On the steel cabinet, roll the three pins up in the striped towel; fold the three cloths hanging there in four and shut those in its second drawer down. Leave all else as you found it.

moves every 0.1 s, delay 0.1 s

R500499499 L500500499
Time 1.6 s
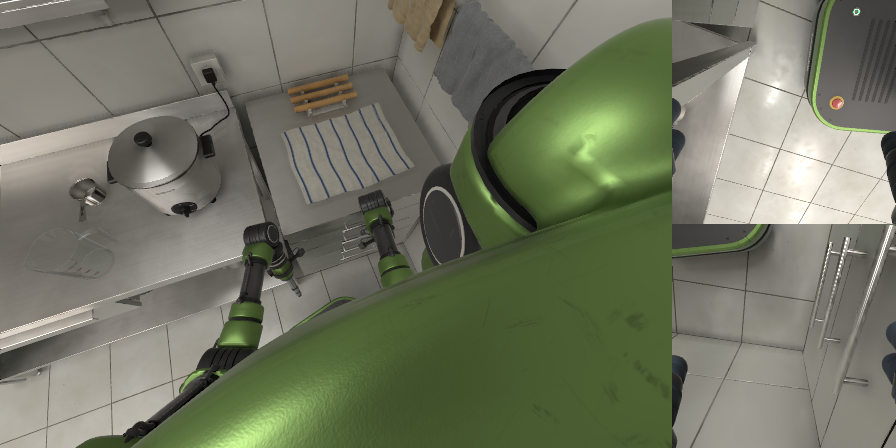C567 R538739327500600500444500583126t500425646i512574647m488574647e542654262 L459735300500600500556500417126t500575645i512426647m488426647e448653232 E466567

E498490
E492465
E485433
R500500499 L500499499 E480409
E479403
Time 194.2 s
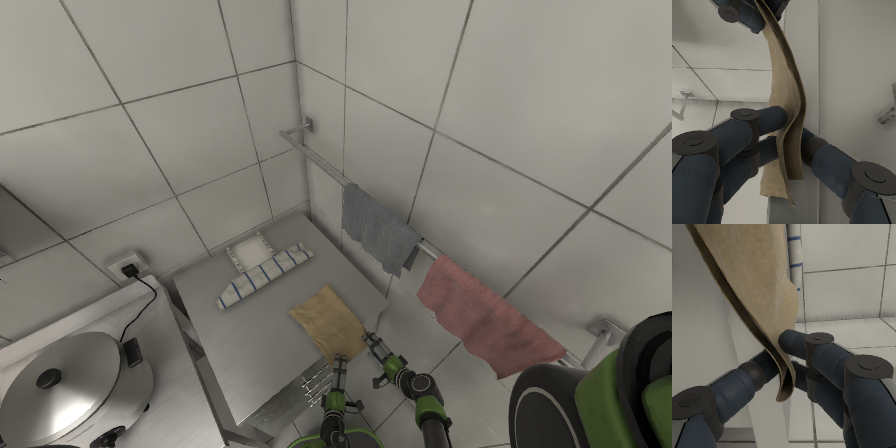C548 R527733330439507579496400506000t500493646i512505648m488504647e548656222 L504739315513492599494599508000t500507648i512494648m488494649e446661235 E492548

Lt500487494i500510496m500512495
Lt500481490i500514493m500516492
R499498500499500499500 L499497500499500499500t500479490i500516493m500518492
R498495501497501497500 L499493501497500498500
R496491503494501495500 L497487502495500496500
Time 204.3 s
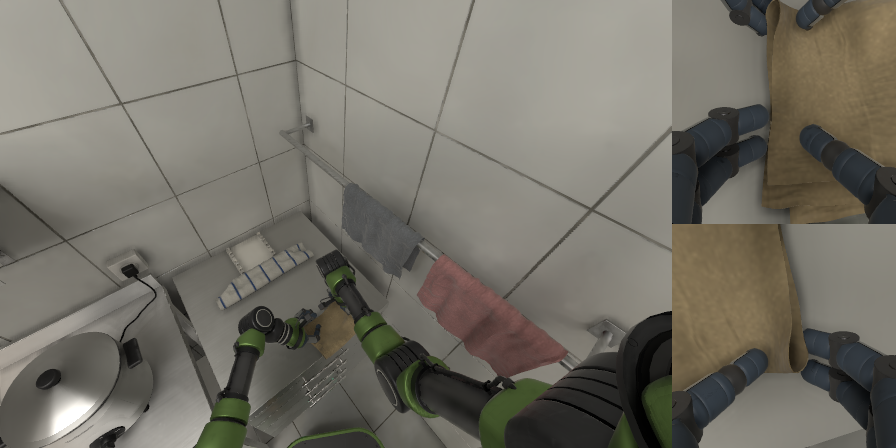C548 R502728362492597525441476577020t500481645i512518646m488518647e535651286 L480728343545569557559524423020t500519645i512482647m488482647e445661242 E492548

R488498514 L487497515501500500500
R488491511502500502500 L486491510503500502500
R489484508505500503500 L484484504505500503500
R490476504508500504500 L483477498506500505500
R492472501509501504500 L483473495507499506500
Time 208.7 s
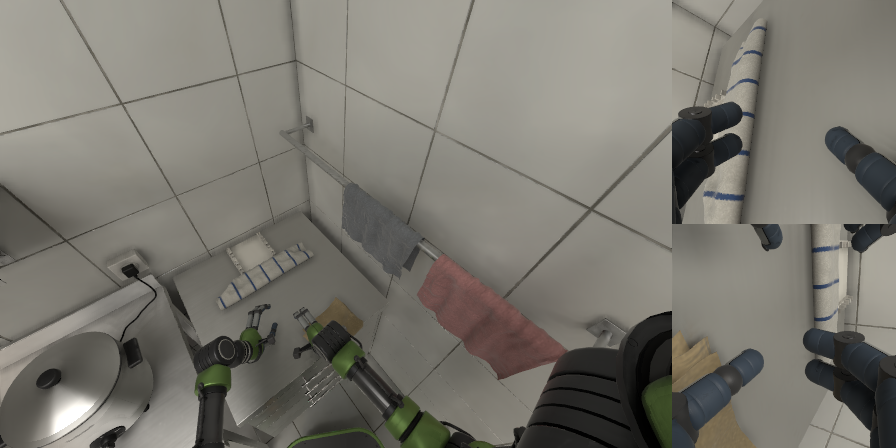C548 R474716339447551568469414540026t500478645i512521646m488521647e557661246 L446717341522543587537579452054t500536645i512465647m488465647e448660220 E492548

hold
B497498500
B488492500
B475484500
B464477500
R506496494501500501500 B456472500
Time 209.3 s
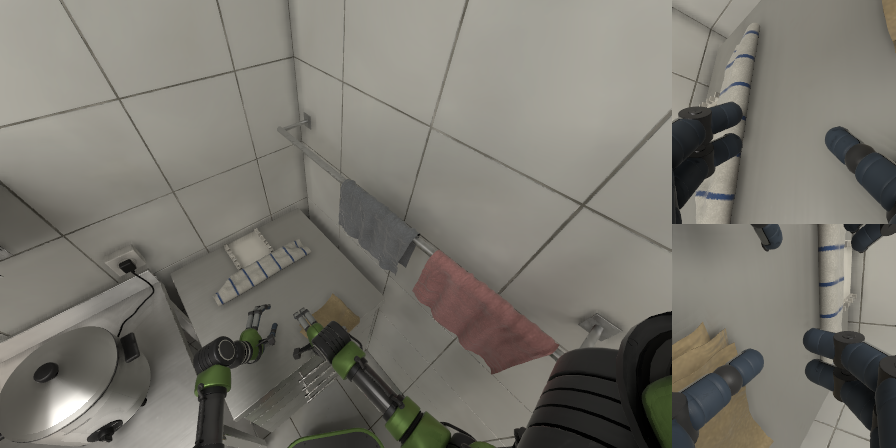C549 R475716337447551568469414540026t500478645i512521646m488521647e560661243 L448718339522543587538579451054t500536645i512465647m488465647e451659216 E492548

B452469500
B452469500
R499501502 B457472500
B466478500
B478486500
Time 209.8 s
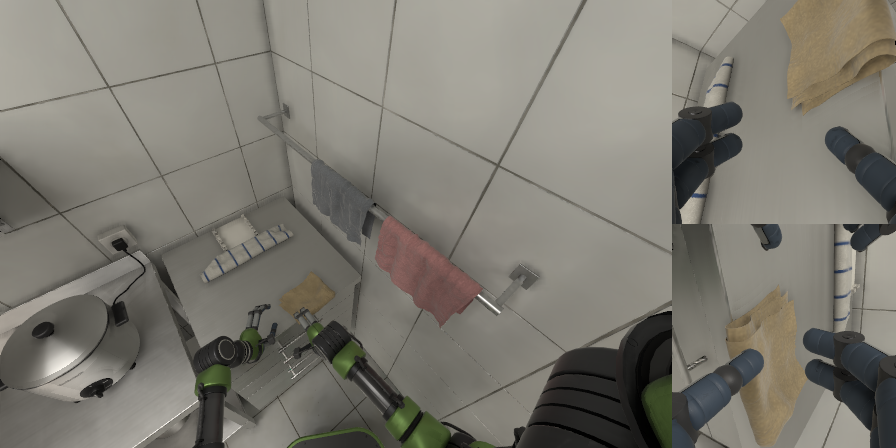C548 R473716340447550568470413539026t500478645i512521646m488521647e555661249 L445717342522543588537579452054t500536645i512465647m488465647e445660223 E492548

B491495500
hold
hold
hold
hold
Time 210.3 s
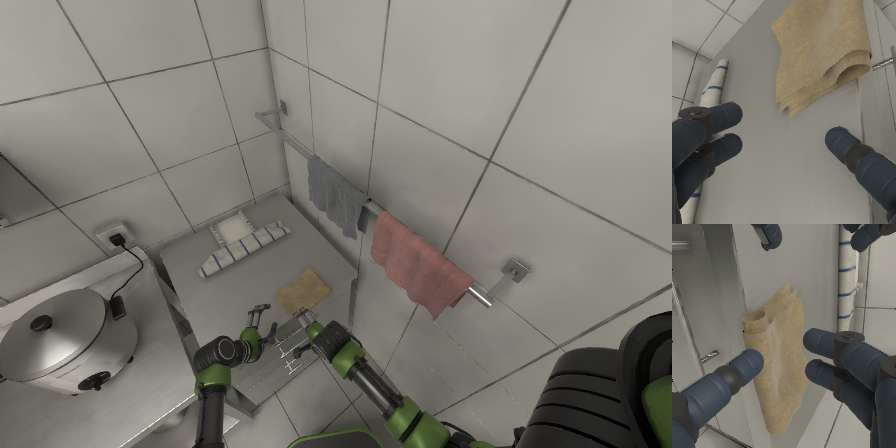C548 R474716338447551568469414540026t500478645i512521646m488521647e559661245 L447718341522543587538579451054t500536645i512465647m488465647e449660218 E492548

hold
B500500500
R501500499
R499503501 L499500501
R499505501e500505500 Le500505499
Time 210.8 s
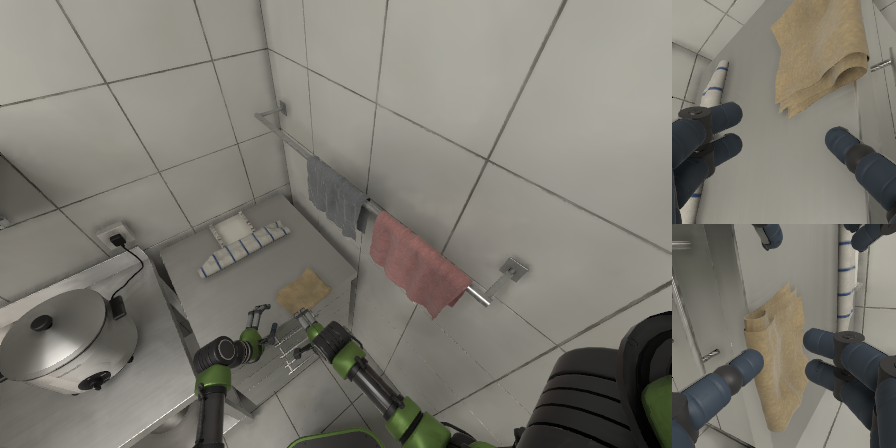C548 R474716339447550568469413540026t500478645i512521646m488521647e557661247 L446717341522543587537579452054t500536645i512465647m488465647e448660220 E492548

R500507500e500508500 Le500508498
R501509499e500511500 Le501511498
R501510498e500513500 Le501512497
R501513498e500515500 L501498499e501514498
R500516499e500517500 Le501517498
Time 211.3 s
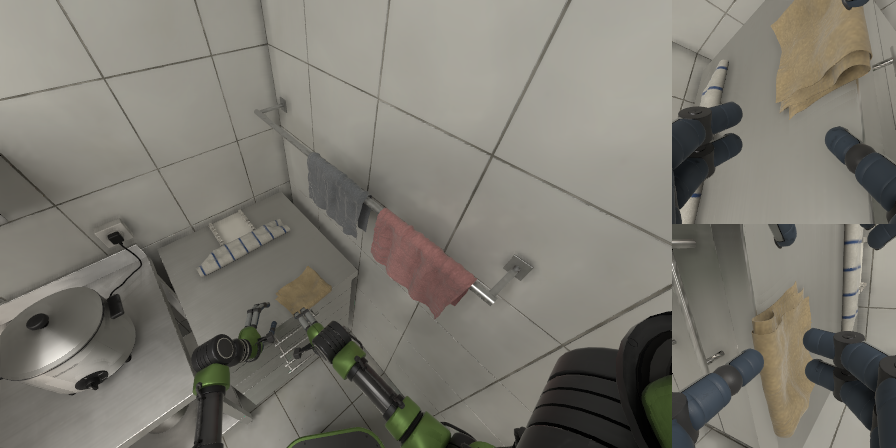C548 R474716339447550568469414540026t500478645i512521646m488521647e557661246 L446713341522543587537579451054t500536645i512465647m488465647e448660219 E492548

R500518500e500519500 Le501519497
R500520500e500521500 Le501521497
R500522499e500523500 Le501522497
R500524499e500525500 Le501524497
R500525499e500526500 Le501526498
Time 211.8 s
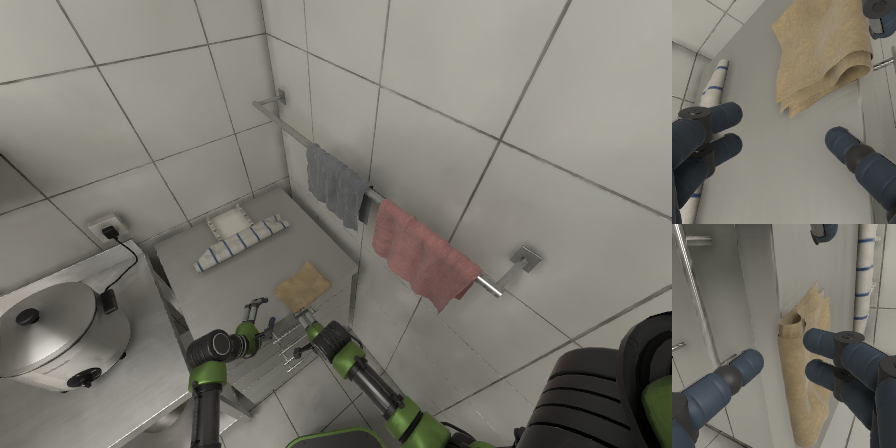C548 R474716339447550568469414540026t500478645i512521646m488521647e557660246 L446704341522543587537579451054t500536645i512465647m488465647e449658218 E492548

R500526499e500527500 Le500527499
R501527499e500528500 Le500527499
R501529499e500528500 Le500528500
R501530499e500528500 Le500528501
R500530499e500528500 Le500528502
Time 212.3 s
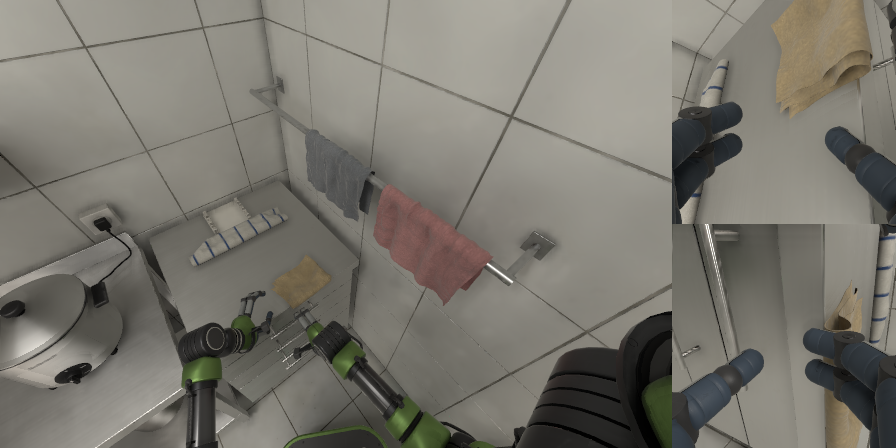C548 R474717339447550568469414540026t500478645i512521646m488521647e557661246 L446694341522543587537579451054t500536645i512465647m488465647e449659218 E492548

R500530499e500528500 Le499528502
R500531499e500528500 Le499528503
R500530499e500528500 Le499529504
R501528499e500528500 Le499529505
R500527499e500528500 Le499529505
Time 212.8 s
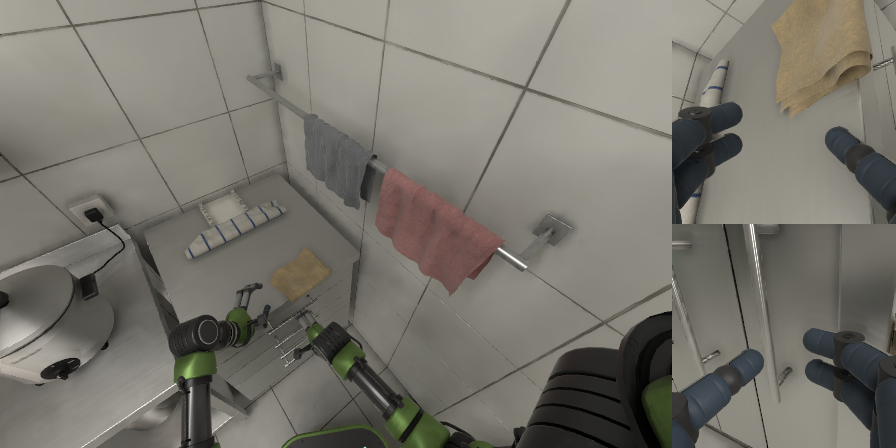C548 R474718339447550568469414540026t500478645i512521646m488521647e557661247 L446682341522543587537579451054t500536645i512465647m488465647e448660219 E492548

R501527499e500528500 Le498529506
R500527499e500528500 Le498529507
R500526499e500528500 Le498529508
R500525499e500528500 Le498529509
R500524499e500528500 Le498529509
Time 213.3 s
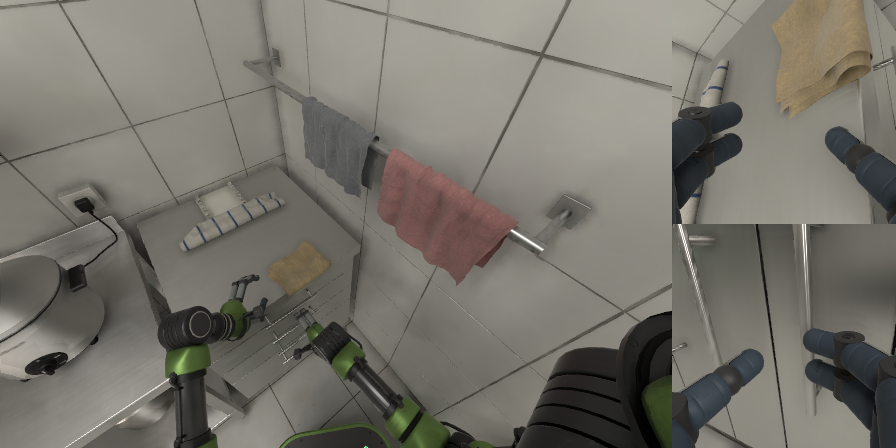C548 R474717339447550568469414540026t500478645i512521646m488521647e557661246 L446671341522543587537579451054t500536645i512465647m488465647e448660222 E492548

R501523499e501528499 Le497529510
R501521499e501526499 Le497528511
R501519499e500523499 Le498524510
R500516499e500519500 Le498520508
R500514499e500515500 L500500499e498516507
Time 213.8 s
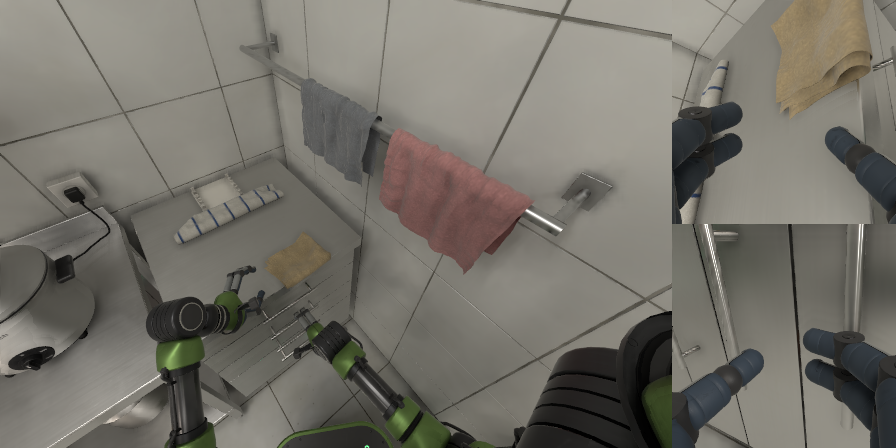C548 R474716339447550568469414540026t500478645i512521646m488521647e557661246 L446661341522543587538579452054t500536645i512465647m488465647e447660226 E492548

R500512500e500513500 Le499513506
R500510500e500510500
R500507500e500508500
R500504499
hold
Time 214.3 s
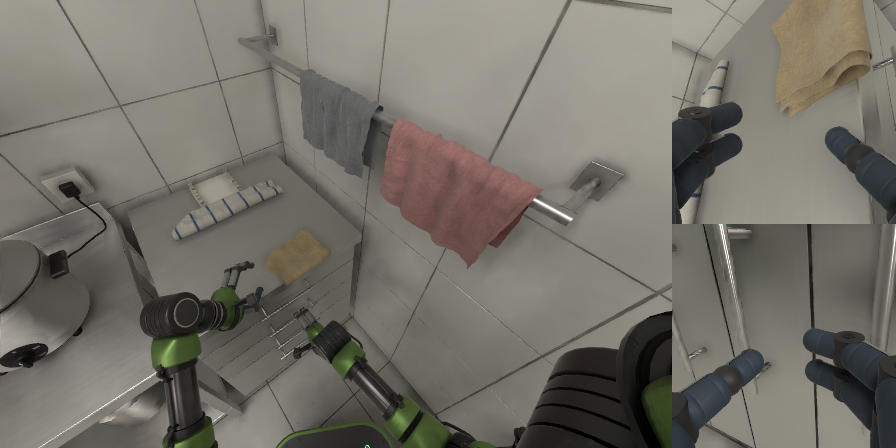C548 R474716339447550568469414540026t500478645i512521646m488521647e557661246 L446657341522543587537579451054t500536645i512465647m488465647e446661228 E492548

R501501499
hold
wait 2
R499503500
R498507502
R495514504
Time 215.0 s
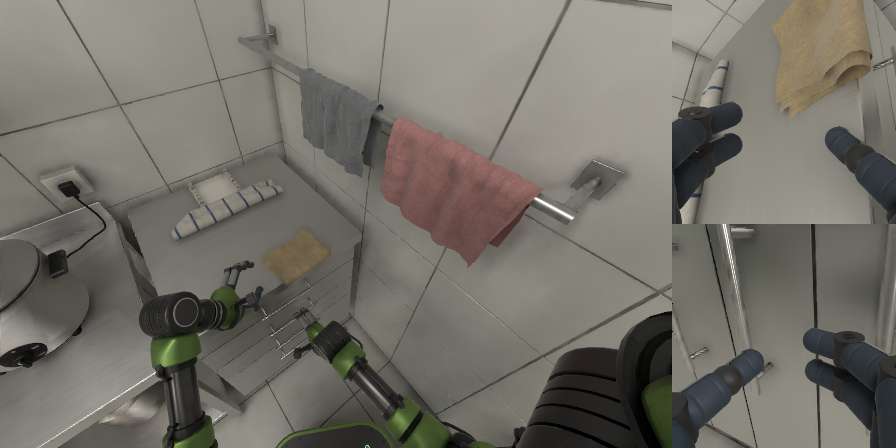C548 R473717339447550568469413540026t500478645i512521646m488521647e557661247 L446657341522543587537579452054t500536645i512465647m488465647e446661228 E492548

R494521505
R492525507
R491528508
R491528508
R491527509
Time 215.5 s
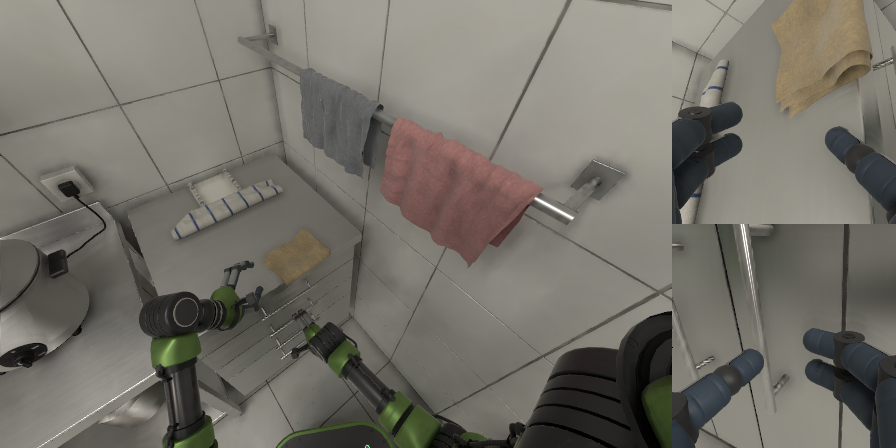C548 R470727342447550568469413540026t500478645i512521646m488521647e553661251 L446657341522543587537579451054t500536645i512465647m488465647e446661228 E492548

R491523509
R490518510
R490514511
R490511512
R491509512
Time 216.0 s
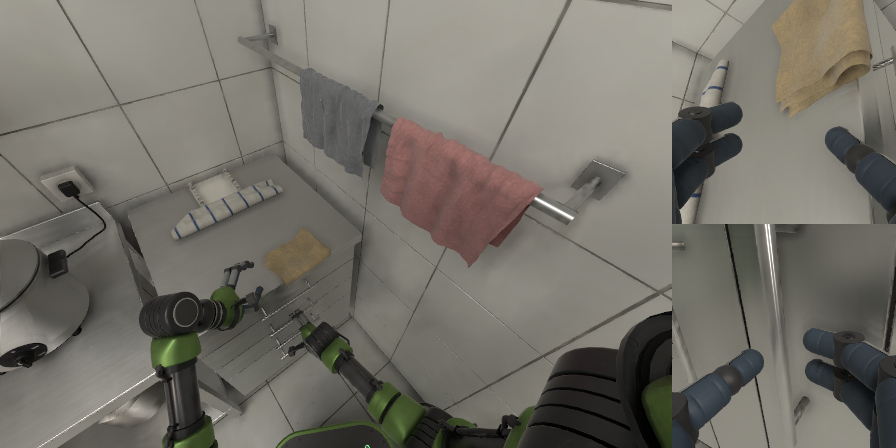C548 R466734346447550568469413540026t500478645i512521646m488521647e547660257 L446657341522543587537579452054t500536645i512465647m488465647e446661228 E492548

R492508511
R493507509
R495505507
R497503504
hold
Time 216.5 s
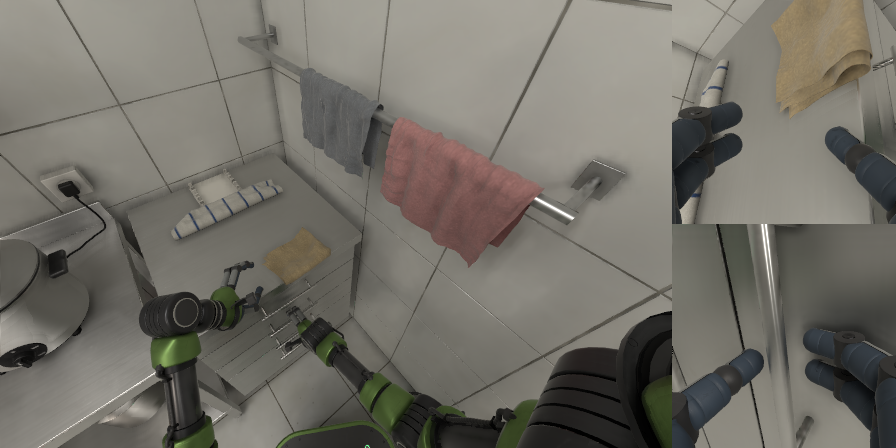C548 R464737350447550568469414540026t500478645i512521646m488521647e543659262 L446657341522543587538579452054t500536645i512465647m488465647e446661228 E492548

hold
Rt500503500i500496500m500496500
Rt500504500i500495500m500495500
Rm500495500
Rt500504500i500495500m500495500
Rt500504500i500495500m500495500
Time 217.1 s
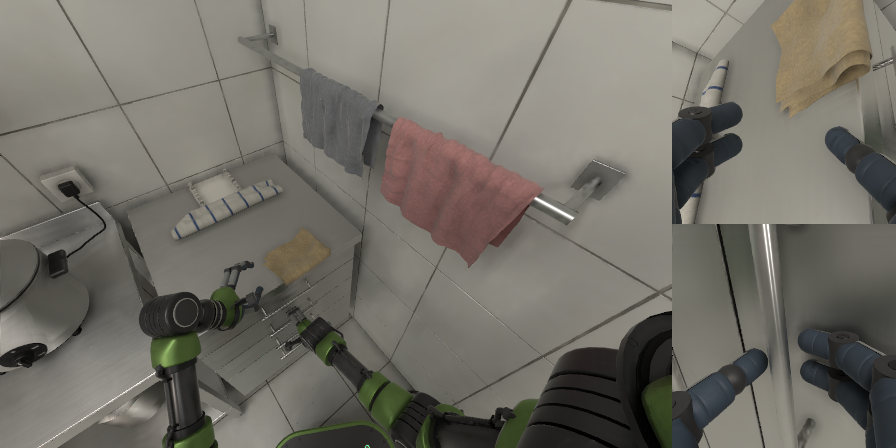C548 R463737350447550568469414540018t500481645i512517646m488517647e542659262 L446657341522543587538579452054t500536645i512465647m488465647e446661228 E492548

Rt500504500i500495500m500495500
Rt500504500i500495500m500495500
Rt500504500i500495500m500495500
Rt500504500i500495500m500495500
Rt500504500i500495500m500495500
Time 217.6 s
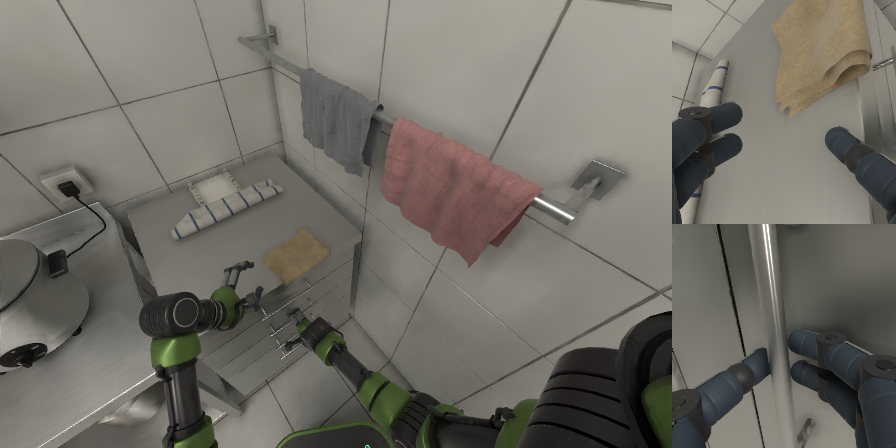C548 R463737350447550568469414540005t500487645i512510647m488510647e542659262 L446657341522543587538579452054t500536645i512465647m488465647e446661228 E492548

Rt500504500i500495500m500495500
Rt500504500
Rt500504500
Rt500502499i500498499m500497499
Rt500510495i500492496m500492496
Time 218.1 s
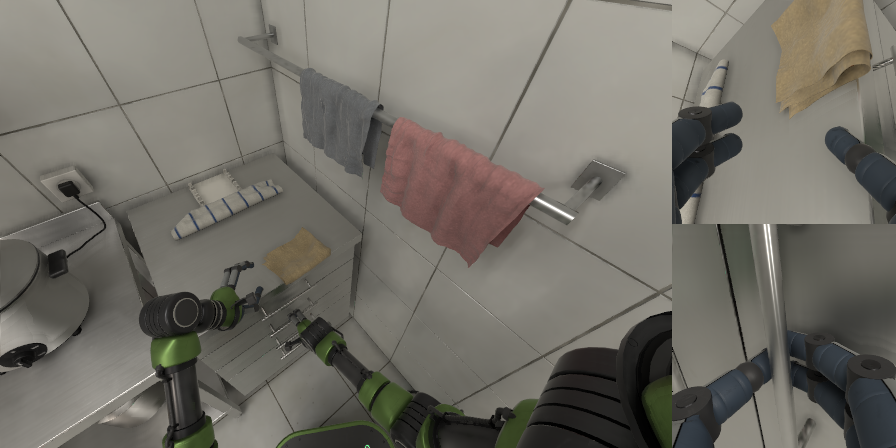C548 R463737350447550568469414540000t500492646i512504647m488504647e542659262 L446657341522543587538579452054t500536645i512465647m488465647e446661228 E492548

Rt500518489i500485492m500485492
Rt500523485i500482489m500482489
Ri500484491
Ri500484491m500484491
hold
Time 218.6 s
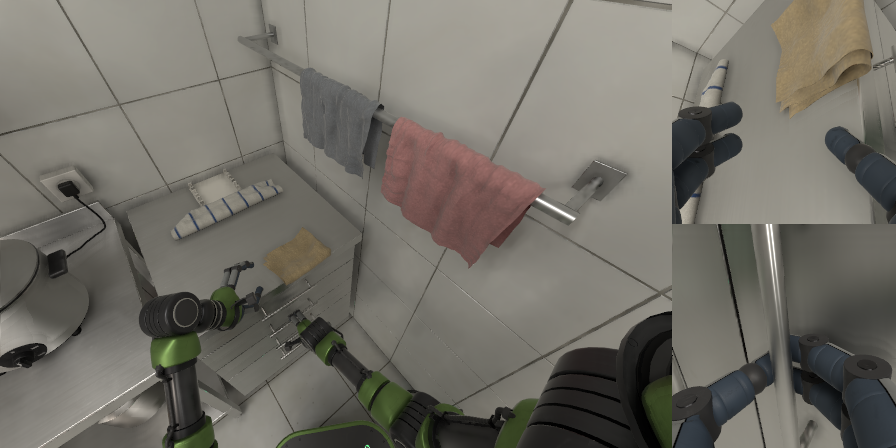C548 R463738350447550568469414540000t500495643i512499644m488499644e542659262 L446657341522543587538579451054t500536645i512465647m488465647e446661227 E492548

R502497497
R503497496
R505497493
R507497491
R509497488
R511497485
R513497483t500521487
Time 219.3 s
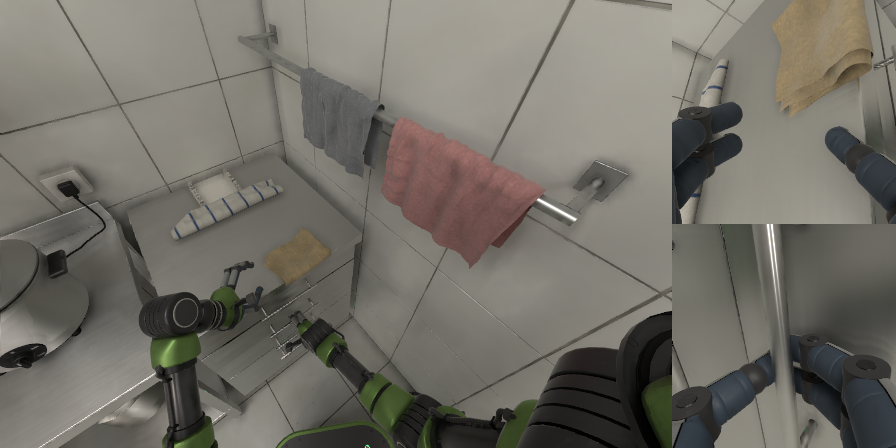C548 R465738348447550568469413540000t500495643i512500644m488500645e544660259 L446657341522543587538579451054t500536645i512465647m488465647e447661227 E492548

R514497482
R513497483
R510497486
R507497490
R505497493
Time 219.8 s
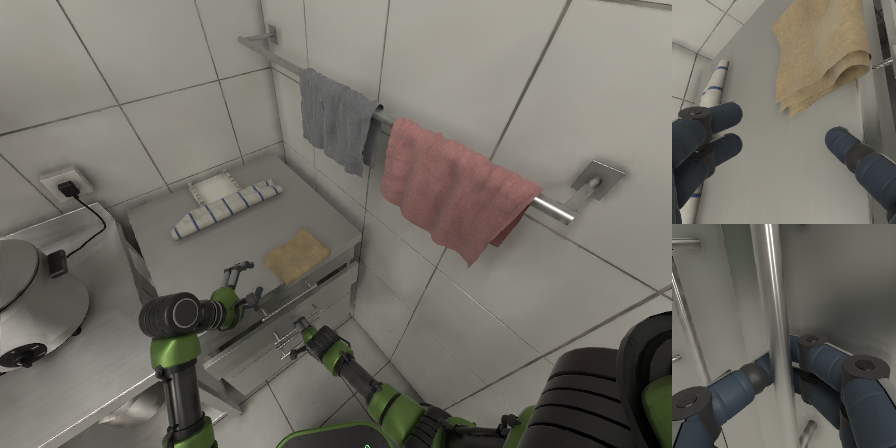C548 R469738343447550568469414540000t500495643i512499644m488499644e548661255 L446657341522543587537579452054t500536645i512465647m488465647e446661228 E492548

hold
hold
hold
hold
R504497494
R508497489
